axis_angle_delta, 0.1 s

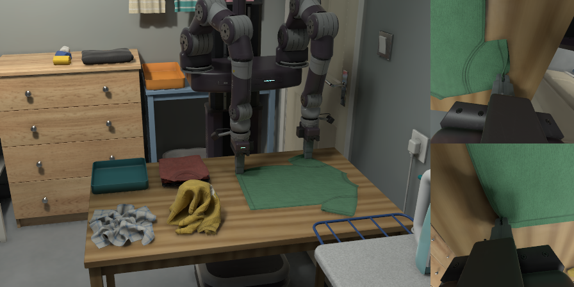R 327 -80 15, -1 -1 -100, 100 0 -1, 4. L 255 203 19, 0 0 -100, -100 0 0, 4. Base. Camera 1917 -449 792, -91 16 -38, 18 98 -1

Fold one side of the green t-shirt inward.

right position: 0.1 -0.1 0.4; rotation: -0.42 0.91 -0.05 1.1; gripper: 0.6
left position: 0.3 0.0 1.5; gripper: 0.6
base: 0.0 0.0 0.0
